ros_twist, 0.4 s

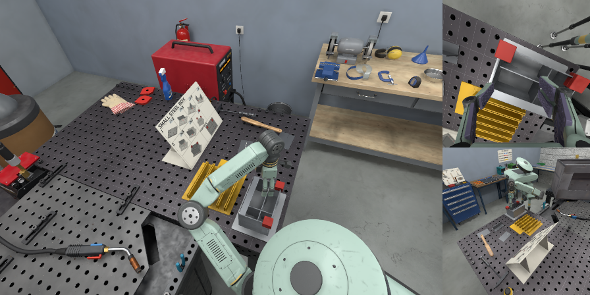R 456 -333 162, 0 0 -100, -67 74 -1, 84. Base. Camera 157 178 1001, 50 -47 -72, -73 -68 -7

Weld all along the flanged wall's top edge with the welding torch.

twist: {linear: {x: 0.127, y: 0.233, z: 0.009}, angular: {x: 0.00, y: 0.00, z: 1.57}}
gripper: {position: 0.085}
cmd_vel: {linear: {x: 0.000, y: 0.000}, angular: {z: 0.000}}
